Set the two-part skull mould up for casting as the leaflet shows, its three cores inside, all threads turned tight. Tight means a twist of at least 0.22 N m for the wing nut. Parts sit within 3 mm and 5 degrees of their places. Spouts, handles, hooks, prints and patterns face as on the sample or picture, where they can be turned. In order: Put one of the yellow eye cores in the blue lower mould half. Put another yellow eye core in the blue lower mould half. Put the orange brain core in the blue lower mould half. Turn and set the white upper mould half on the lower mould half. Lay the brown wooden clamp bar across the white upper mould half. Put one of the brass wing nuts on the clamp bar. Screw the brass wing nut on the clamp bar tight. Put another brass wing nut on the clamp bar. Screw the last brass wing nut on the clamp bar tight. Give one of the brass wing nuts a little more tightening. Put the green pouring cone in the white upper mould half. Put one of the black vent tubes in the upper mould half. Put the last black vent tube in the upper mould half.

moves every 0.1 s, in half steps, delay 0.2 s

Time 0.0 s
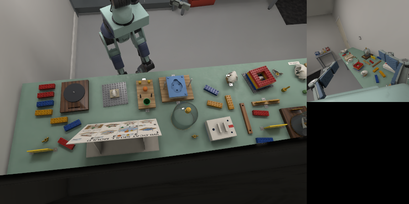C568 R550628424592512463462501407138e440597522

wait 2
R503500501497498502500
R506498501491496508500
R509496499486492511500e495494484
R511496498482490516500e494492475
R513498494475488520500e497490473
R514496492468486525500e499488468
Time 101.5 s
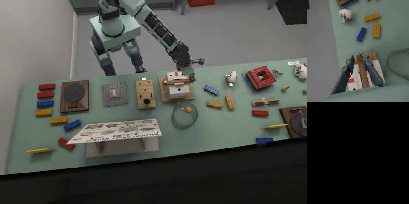C568 R567717378542591506514501401028e469611407

R490502518495500534500
R490506518495500534500
R490508518495500534500
R492506517494498532500
R494502509496498519500
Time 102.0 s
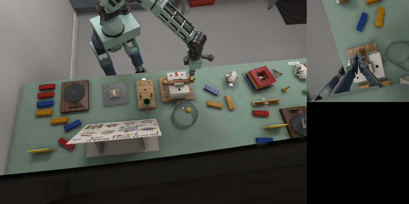C568 R565717382512599502513501401000e483612415

R498500504500500507500
hold
R500502500
hold
hold
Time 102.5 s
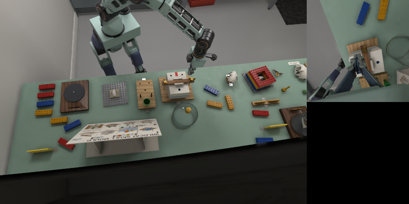C568 R564717384500600501513501401000e490615417

R521510503499488498500
R541522505499474498500
R551524491498468501500
R546520471498470501500
R527510452500470500500
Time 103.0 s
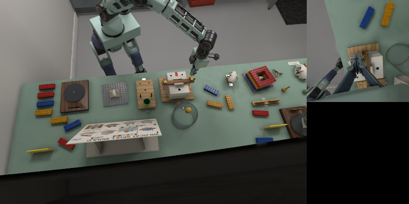C568 R570720384500600500526500403000e493618416

R504504439501468497500
R474500440501468497500
R450500458499470498500
R437498490497470499500
R440498526500468500500e447452502
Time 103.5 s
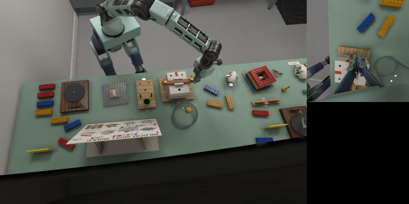C568 R571722372500600501552501415000e497628409

R462498552500468500500e461460510
R490500563500470500500
R528498556500470500500
R553500540501468502500
R564500507501468502500
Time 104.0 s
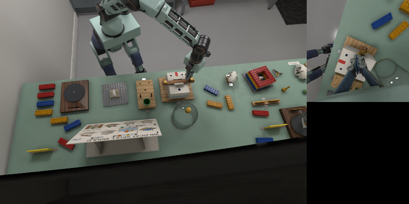C568 R562722381501600499574499433000e487618410

R558502476500470500500
R535502447502470499500
R505502436500470500500
R471500443499470498500
R447498460499470498500
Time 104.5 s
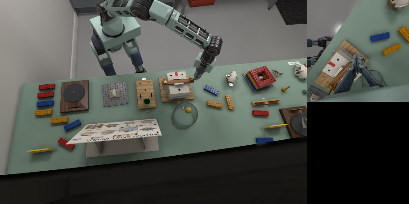C568 R575722377499600501591501458000e496628408

R439500496500470500500
R443500526500468500500e447456498
R467498553500468500500e465464508
R497498563500470500500e491478515
R531502556501470502500e519502512
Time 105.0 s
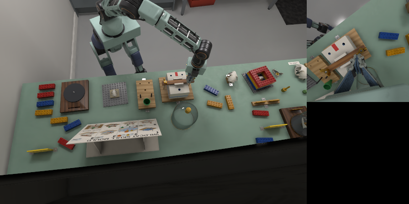C568 R562722374500600500599500485000e486623404

R554500537501468502500e537526503
R560502502501470502500
R558502473500470500500
R533502447499470498500
R504500434501468497500
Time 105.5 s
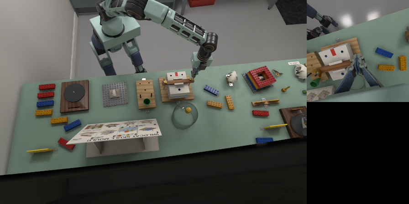C568 R572722383499600500599501514000e491625406

R469500444501468497500
R444502464499470498500
R436500500498470501500
R444498531500468500500
R470498554500470500500e467466507
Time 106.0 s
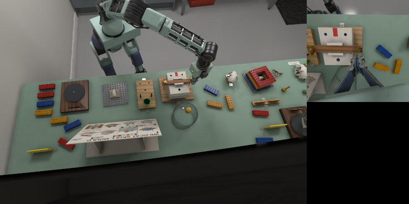C568 R567722371500600500591500542000e489630401

R498500565500470500500e491484508
R533500553501470502500
R557500530501468502500
R564500500500468500500
R554502469500470500500
